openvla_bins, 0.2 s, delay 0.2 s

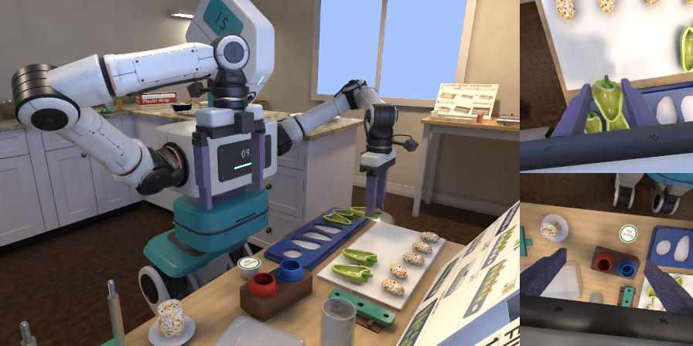R -52 37 679, 1 96 29, 67 -22 71, 128. L 320 100 965, 2 96 29, -65 23 -73, 49. Base. Camera 466, -1 -96 -29

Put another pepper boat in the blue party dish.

128 128 128 128 128 128 255 101 132 130 128 124 127 92 128 128 128
